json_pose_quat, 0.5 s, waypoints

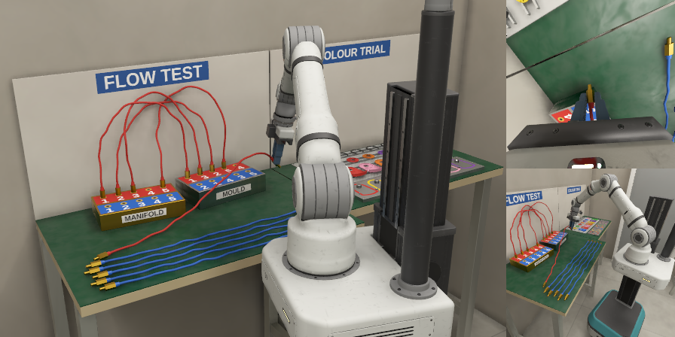R -27 -654 907, 16 -10 -98, 1 99 -10, 14. Base. Camera 451 1033 1532, -22 -91 -35, -97 24 -2
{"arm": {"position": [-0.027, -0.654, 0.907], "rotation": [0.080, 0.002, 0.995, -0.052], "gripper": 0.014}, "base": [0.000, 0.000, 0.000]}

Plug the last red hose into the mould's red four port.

{"arm": {"position": [0.015, -0.735, 0.918], "rotation": [0.368, 0.093, 0.924, -0.047], "gripper": 0.000}}
